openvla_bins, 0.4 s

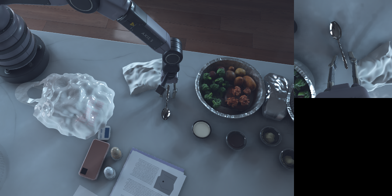R 71 -15 936, 0 59 81, -99 -11 7, 30. Camera 1780, -3 -43 -90

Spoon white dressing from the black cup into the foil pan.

128 124 127 63 121 133 83
